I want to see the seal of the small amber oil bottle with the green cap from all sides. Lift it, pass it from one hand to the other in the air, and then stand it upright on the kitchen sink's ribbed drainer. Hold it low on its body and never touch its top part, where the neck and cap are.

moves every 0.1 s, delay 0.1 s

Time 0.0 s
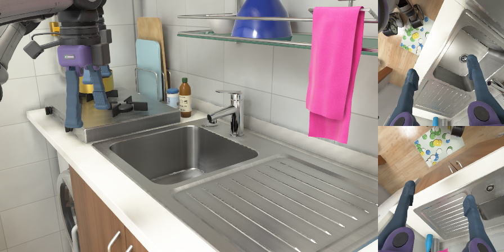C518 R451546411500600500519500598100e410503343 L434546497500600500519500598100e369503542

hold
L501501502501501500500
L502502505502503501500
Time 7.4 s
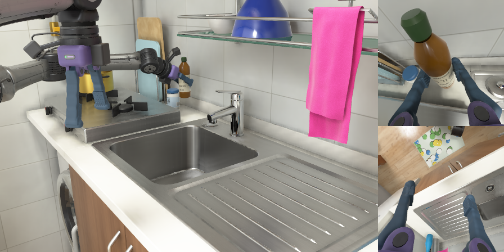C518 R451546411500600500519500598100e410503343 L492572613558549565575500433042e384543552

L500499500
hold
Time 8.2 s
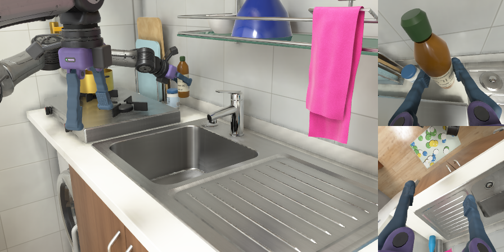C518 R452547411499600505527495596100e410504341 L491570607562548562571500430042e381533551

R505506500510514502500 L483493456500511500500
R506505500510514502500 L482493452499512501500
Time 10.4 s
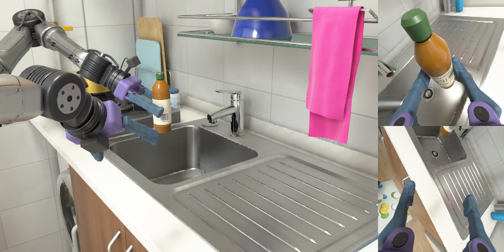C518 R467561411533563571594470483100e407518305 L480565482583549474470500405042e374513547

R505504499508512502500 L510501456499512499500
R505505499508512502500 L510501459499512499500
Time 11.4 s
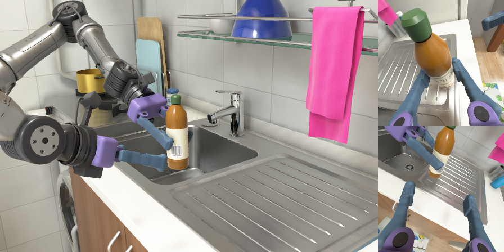C518 R474567410563543565574493433100e396487336 L491568431562549438429500429042e413508527

R503504500505508501500e503502507 L505500476499507500500
R502502499504505501500e502502503 L503500485500504500500
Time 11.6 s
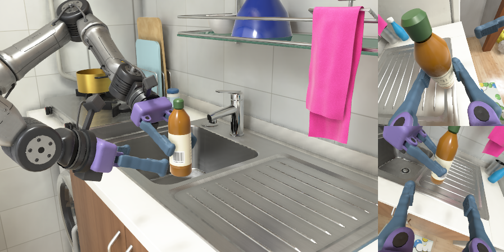C518 R476568410567540562569498427100e397487338 L492568425557549434425500434042e418507521

L502499493500502499500
hold
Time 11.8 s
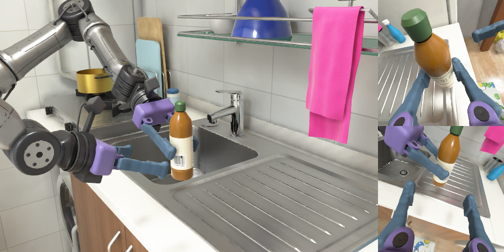C518 R476568409569539561566500425100e398487339 L493568422556549433423500436042e420506518

L500499500
hold
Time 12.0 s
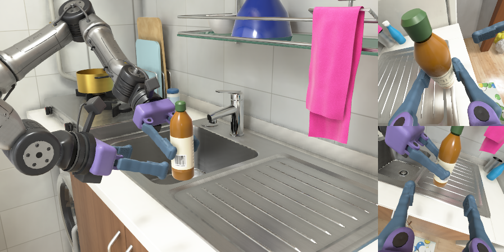C518 R476568409569539561566500425100e398488339 L493568422556548433423500436042e421507518

R500500500500500500484
R503501503e503503501
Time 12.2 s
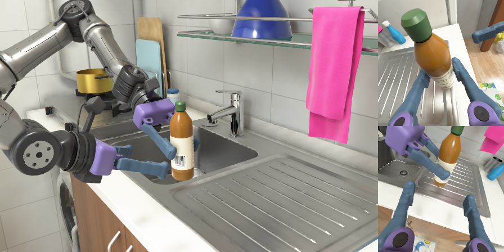C518 R476568409569539561566500425100e398487339 L493568422556548433423500436042e421507518

R507504506e507508501
R514507511500500499500e514515501
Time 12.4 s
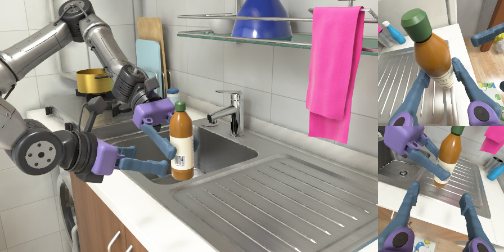C518 R477568410569539561566500425084e398488339 L493568422556548433423500436042e421507518

R520510516e520522501
R523513520500500499500e522527503
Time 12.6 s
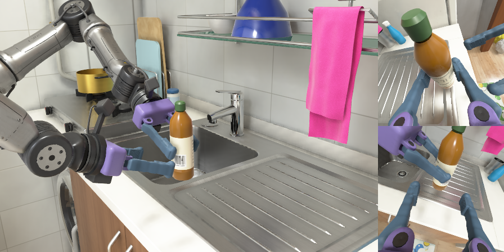C518 R481570413569539561566500425084e401491339 L493568422556548433423500436042e421507518

R524514521e521530505
R522512519e518528506
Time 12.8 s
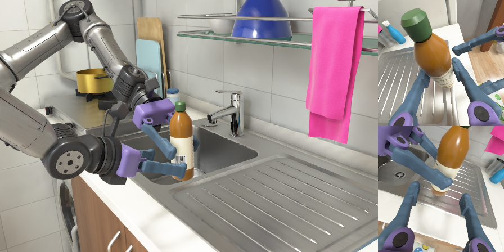C518 R486573418569539561566499425084e406497340 L493568422556548433423500436042e421507518

R519510516e514522508
R513507512e509515508
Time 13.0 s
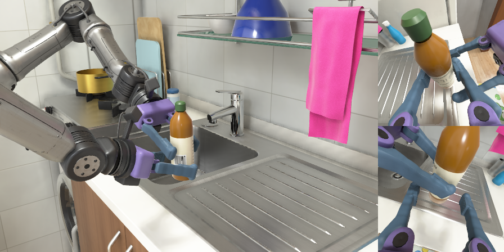C518 R491576422569538561566499425084e410503341 L493568422556548433423500436042e421507518

R508504507e505510504
Re502504501
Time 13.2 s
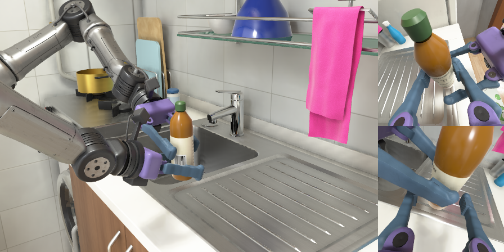C518 R494577424569538561566499425084e412507343 L493568422556549433423500436042e421507518

R501500501
R500500500500500500460
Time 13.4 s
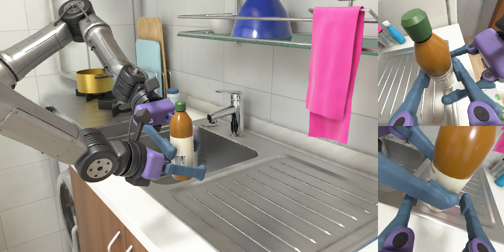C518 R494578424569538561566499425084e413508343 L493568422556549433423500436042e421507518

R499500500500500500460
R499500500500500500460
